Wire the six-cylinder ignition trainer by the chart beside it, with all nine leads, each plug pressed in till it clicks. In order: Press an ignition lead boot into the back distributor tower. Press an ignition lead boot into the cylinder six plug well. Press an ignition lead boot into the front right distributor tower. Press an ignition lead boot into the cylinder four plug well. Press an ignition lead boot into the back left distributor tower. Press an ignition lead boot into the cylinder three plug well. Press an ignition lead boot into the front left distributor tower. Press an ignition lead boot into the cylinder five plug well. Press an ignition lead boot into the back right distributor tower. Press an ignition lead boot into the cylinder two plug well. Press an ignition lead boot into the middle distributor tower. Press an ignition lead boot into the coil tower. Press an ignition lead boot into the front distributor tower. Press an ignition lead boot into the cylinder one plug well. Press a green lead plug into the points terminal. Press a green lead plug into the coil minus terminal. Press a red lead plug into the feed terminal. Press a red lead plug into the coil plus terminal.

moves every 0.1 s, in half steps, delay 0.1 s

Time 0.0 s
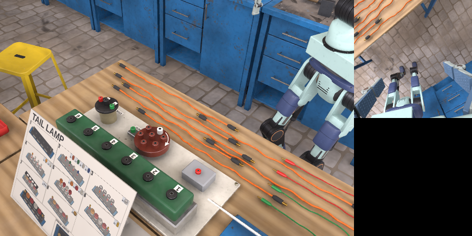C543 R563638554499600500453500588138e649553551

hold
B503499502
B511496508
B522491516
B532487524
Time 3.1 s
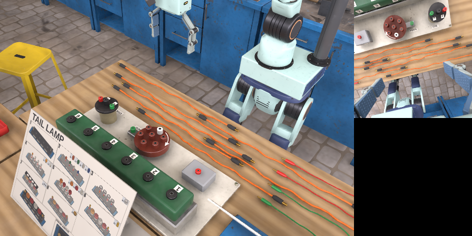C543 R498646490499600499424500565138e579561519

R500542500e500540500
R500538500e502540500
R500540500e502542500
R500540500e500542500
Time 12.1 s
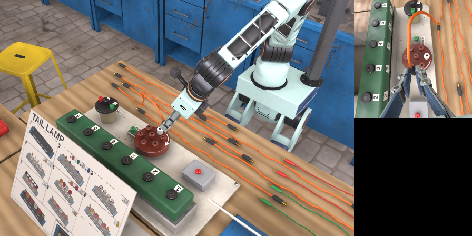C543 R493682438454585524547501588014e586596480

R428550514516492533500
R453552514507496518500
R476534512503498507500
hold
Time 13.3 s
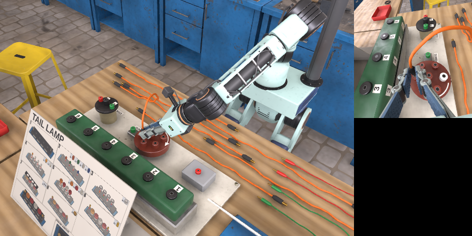C543 R479695441436570530543500590014e588608466

R500512500
R500516500
R500516500
hold
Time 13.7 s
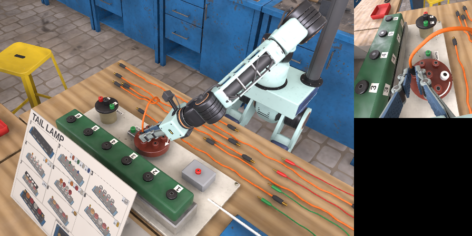C543 R479698440436570530543500590014e587609465

hold
hold
R500516500
R502526500
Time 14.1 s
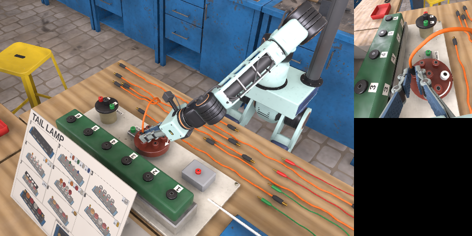C543 R479699440436570530543501590014e587610464

R502528500
R500530500
R500524500
R500520500
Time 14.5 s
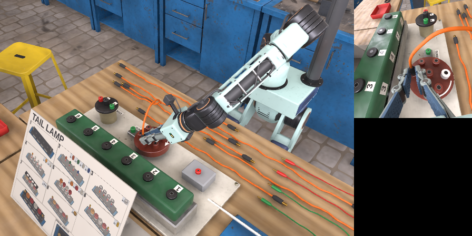C543 R479701440434569530543501590014e588611463

R500510500
R500500500
R500496500
hold
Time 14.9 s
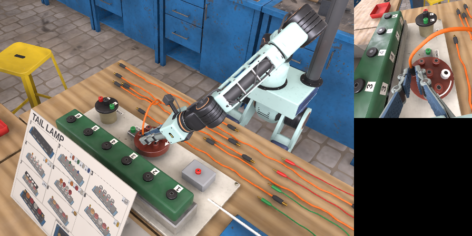C543 R479701440436570530543500590014e587611464

hold
R502498500500500500515
R502498500500500500507
hold
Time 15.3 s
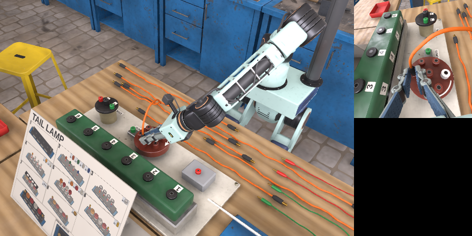C543 R479700440436570530543500590021e587611464

R500500500
R507490495
R522474490
R533456500507492495500
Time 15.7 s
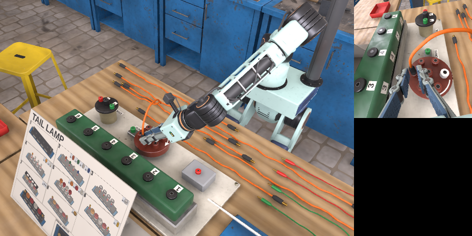C543 R480699440436570530543500590021e588610464

R530442526522478490500
R515444550533468484500
R499462565538464480500
R485476572543460477500
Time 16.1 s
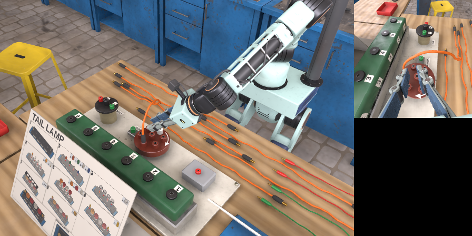C543 R485687447436571531525481595021e591601473

R480486576543458475500
R478490577543458475500
R476496577543458477500
R476502575543458477500
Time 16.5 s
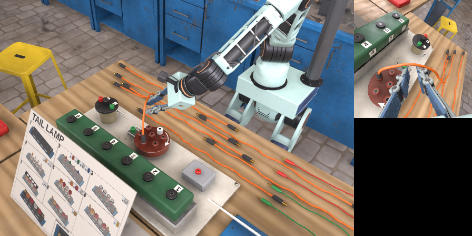C543 R481685463438571534489450586021e587594484

R476506575541458475500
R476508577541458473500
R476512579543458473500
R476514575541458475500
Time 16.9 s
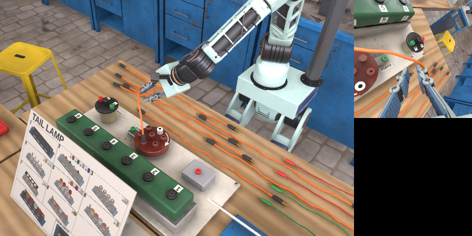C543 R475686479440571536454432558021e582590491

R477516571539458475500
R475516571539460475500
R475520571539458473500
R475524569539456473500
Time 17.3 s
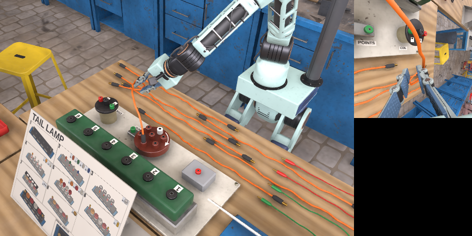C543 R470690495441571539429432518021e577589496

R475524573542456471500
R475524569540456471500
R474526564538458472500
R474528564538458472500
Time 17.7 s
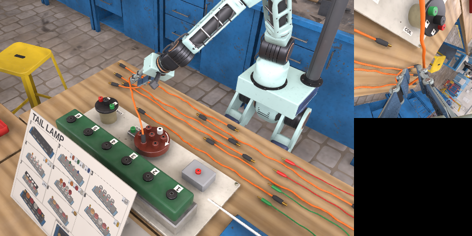C543 R464695510443571541418450473021e570590498

R474532566538458470500
R472538566538458470500
R471544562538456468500
R474546542531462473500
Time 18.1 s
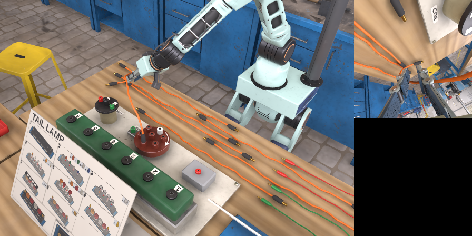C543 R458703524445571544425481437021e562593499

R481544527521476484500
R490532512512488492500
R495514505505494497500
R500502502
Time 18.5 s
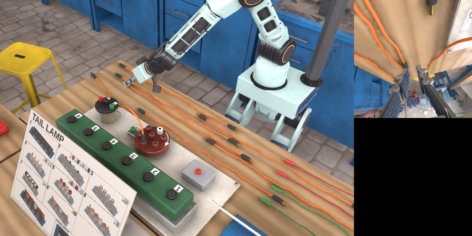C543 R454711529446571545435500424021e553598497

hold
hold
hold
hold
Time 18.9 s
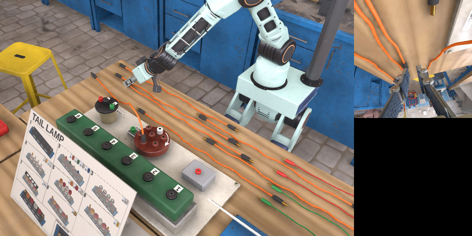C543 R454711529446571545435499424021e553598497

hold
hold
hold
hold
R472488509500506500500
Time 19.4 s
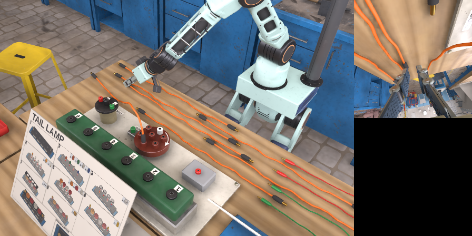C543 R454711529446571545435499424021e553598497

R440478518500510500500
R418474524500514500500
R410472528500516500500
R405486534500516502500
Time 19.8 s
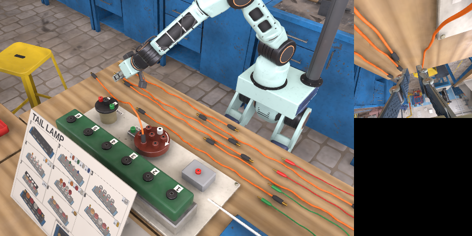C543 R441706533450571550429500430021e546601501

R406504536500516502500
R436526529500512502500
R466536522500506502500
R486524512
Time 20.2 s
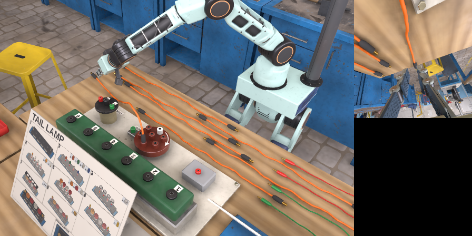C543 R424709540456571555421499438021e530614506

hold
hold
hold
R480508521
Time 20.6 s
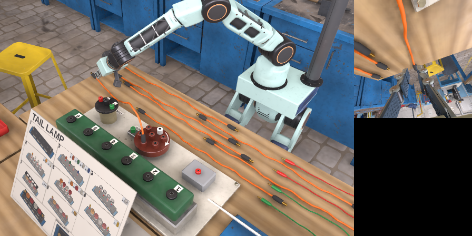C543 R424710541455571555422499438021e529615506

R462514542
R456522553500498500500
R459524546
R470528531
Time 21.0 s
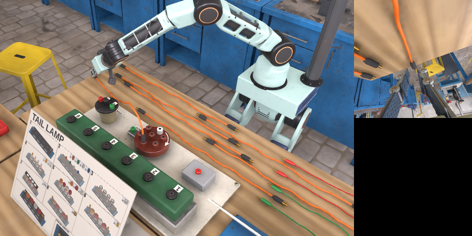C543 R416713549455571555422499437021e524620510

R483532517
R495526505
R500518502
R500508500
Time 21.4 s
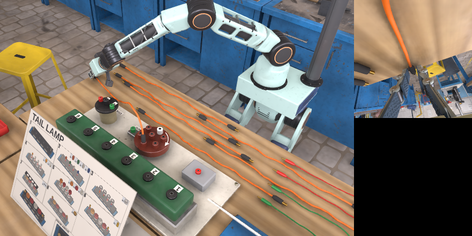C543 R413719553455571555422499437021e520626512

hold
hold
R500504500500500500490
R500504500500500500490
R500502500500500500481
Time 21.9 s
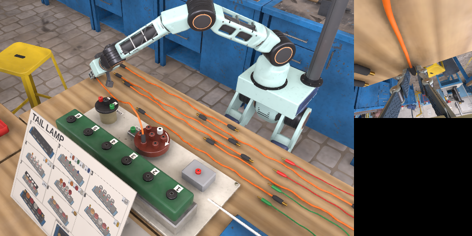C543 R413720553455570555422499437015e520626512

hold
hold
R498502498
R500482498496500497500
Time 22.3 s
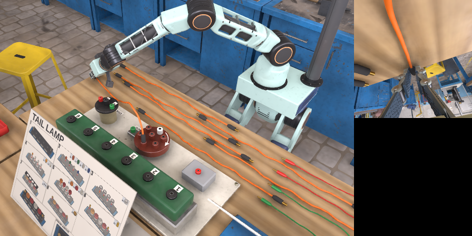C543 R413720553455570555422499437014e520626512

R501446496493504495500
R510414492487512492500
R522406478477522484500
R533408465467528478500
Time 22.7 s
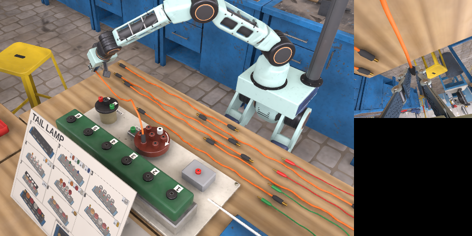C543 R415704550464578551417498444014e522620519

R545410453463530477500
R552420446463528481500
R555424443462528483500
R553432441462530483500
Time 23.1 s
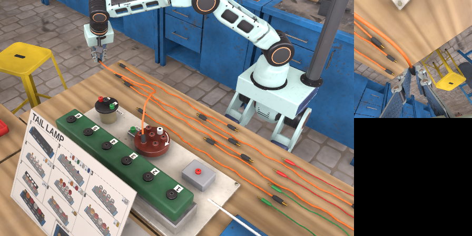C543 R424688541482592535408498460014e523617524

R553434432460530485500
R544440423460530487500
R531448416459530491500
R517460407459530493500
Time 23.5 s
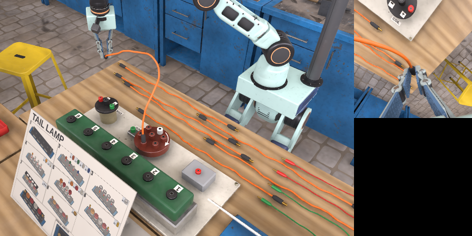C543 R434674525496600509402498481014e524616527

R502470401458530495500
R488482396458530496500
R474494398460528499500
R465500400459528503500
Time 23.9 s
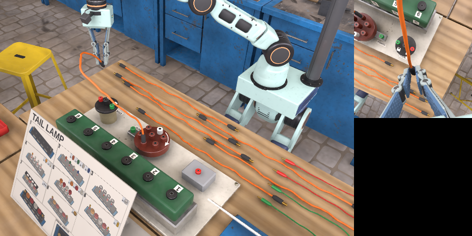C543 R433668501498597476400499506014e519623528

R457508399456530506500
R453512400458530509500
R453514402459530511500
R453524400459530513500
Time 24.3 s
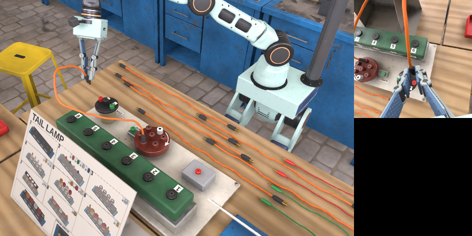C543 R425670482488587452403500524014e520622528

R455534402461530515500
R462542418469526513500
R472548442484516509500
R484536467
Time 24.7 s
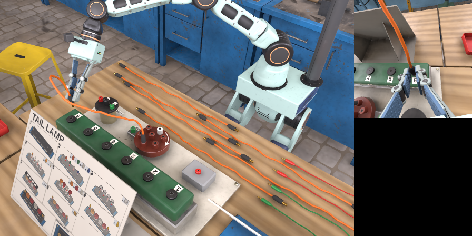C543 R416678462470571436410500543014e522619529

R492520486
R498506498500500500500
hold
hold
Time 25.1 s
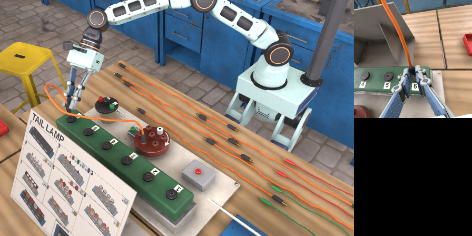C543 R415681460469570436410499543014e521620528

R500512500
R500522500498500502500
R500522498
R500512500
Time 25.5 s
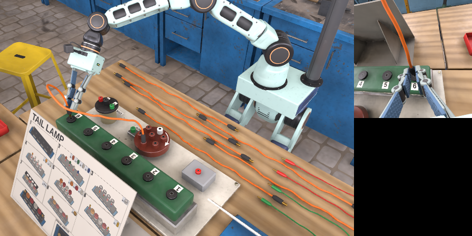C543 R415684460469570435410499543014e521621529

R500512500
R500516500
R502512500
hold
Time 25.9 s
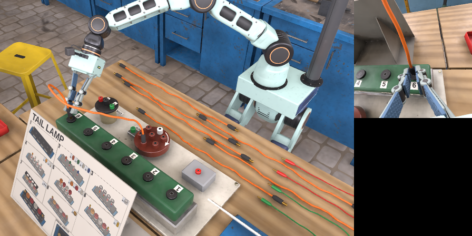C543 R415686460468569435410499543014e520621530

R500504500
hold
R500506500
R500516500
R500526500
R500530500
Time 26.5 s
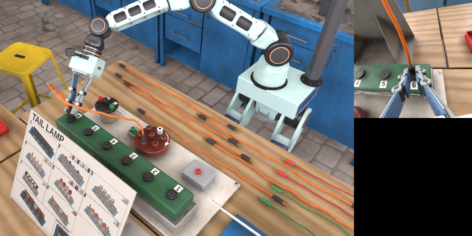C543 R415688460468569435410499543014e520622530

R500530500
hold
hold
R500508500
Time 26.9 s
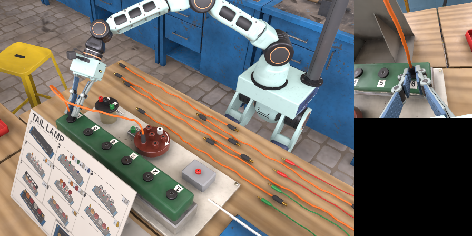C543 R416689460468568434410499543014e520622531

R500498500
R500496500
hold
hold
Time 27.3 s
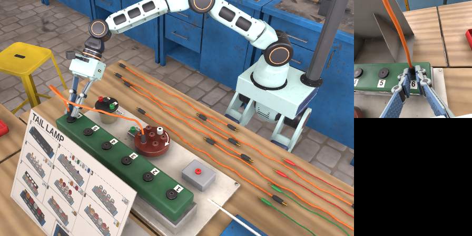C543 R415689460469569435410499543014e520622530

R500496500500500500515
R500496500500500500507
hold
hold
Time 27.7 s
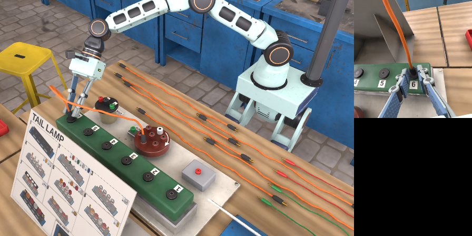C543 R415688460469569435410499543022e520622530

R506490511
R515472527
R531458542509496508500
R552456550525490519500
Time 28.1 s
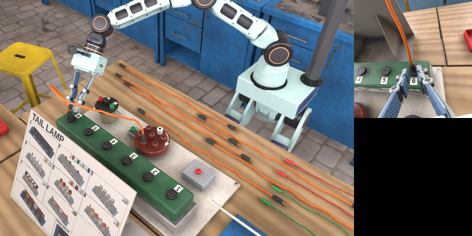C543 R418685464468570436410498543021e522619532

R571466545540486527500
R583484537549482531500
R585504525554478530500
R586516521558476527500
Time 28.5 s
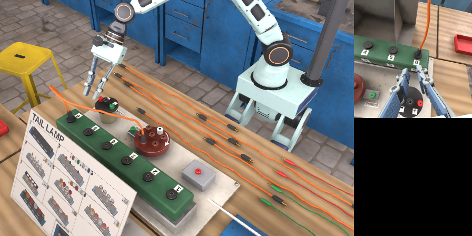C543 R436680474457579457410464524021e544596530

R584520519559476523500
R582524517560476519500
R582528517560474515500
R585532515563474511500
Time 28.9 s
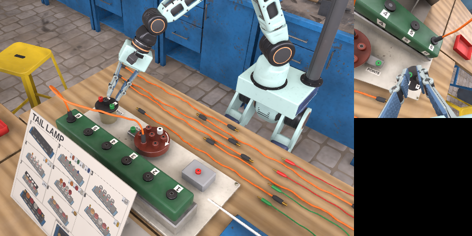C543 R454685478449585484416447487021e561587520

R583534515563474509500
R581536515564474505500
R576538516563476501500
R572542515563478497500
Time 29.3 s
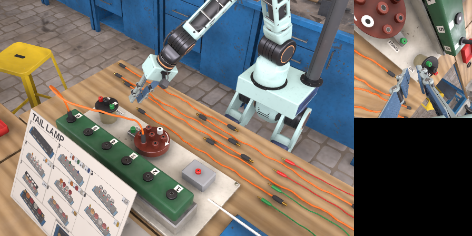C543 R472693482445583513425458449021e571585511

R566550516564478495500
R558560517563480491500
R538562517553484489500
R514560515538488491500
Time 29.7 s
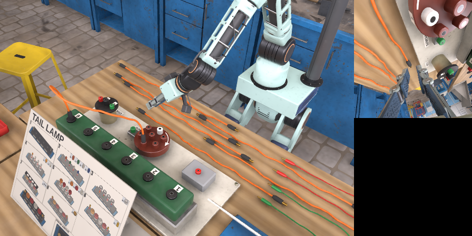C543 R483703485445575537432486428021e570589501

R498542510521494494500
hold
R500504500
hold
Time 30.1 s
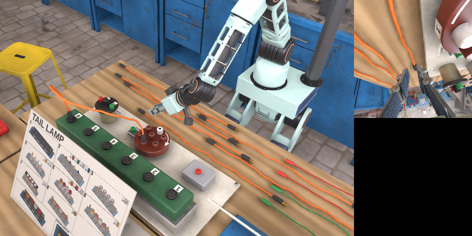C543 R483711487446571545435499424021e565595492

R500500500
R488502510
R467508527
R451516538500502500500
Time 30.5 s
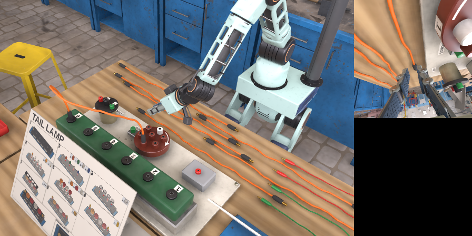C543 R480711489446571545435499424021e563595492

R446522541
R457526533
R474530520
R488528508500500502500
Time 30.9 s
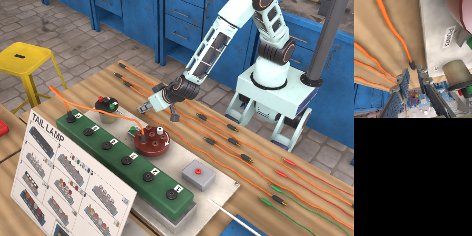C543 R471717496447571546434499425021e557599491

R496524501
R500514500500500500500
hold
hold
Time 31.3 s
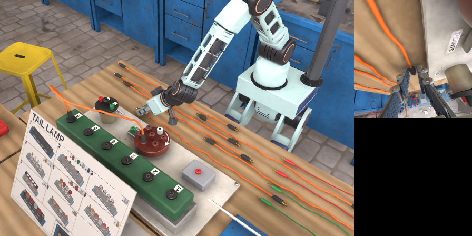C543 R470720496446571546434499425021e555601489

R500502500500500500490
R500502500500500500490
R500502500500500500490
R500502500500500500485
hold
